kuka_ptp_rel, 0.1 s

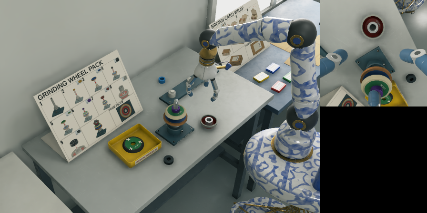R joints 4 8 -4 110 1 62 -101, 445 -46 1051, 1 0 -100, -6 100 0, 86, tips 0 -51 147, 44 25 147, -44 25 147. Torso joints 533. Base. Camera 155 1184 2140, 26 -68 -68, -93 -36 0

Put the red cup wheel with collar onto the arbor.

PTP_REL {A1 0.80, A2 0.56, A3 -0.44, A4 3.12, A5 0.17, A6 -3.67, A7 -1.35}
GRIP(86.8)
